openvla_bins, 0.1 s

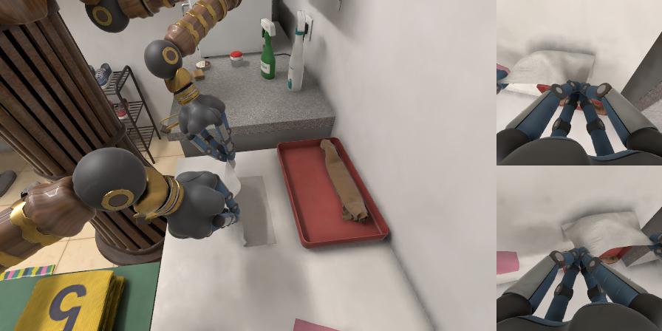R -44 114 526, 47 34 81, 49 -87 8, 1, tips 0 -9 181, 10 -1 184, -2 12 184, -9 1 183. L -62 -36 666, 46 72 51, -65 -12 75, 1, tips 0 11 180, 11 2 182, 0 -10 183, -10 -1 184. Base. Camera 1419, -5 -68 -74

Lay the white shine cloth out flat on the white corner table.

123 132 132 128 129 128 0 128 128 128 128 128 128 128 128 128 128 128 128 122 132 132 130 129 126 0 128 128 128 128 128 128 128 128 128 128 128 128 128 128 128
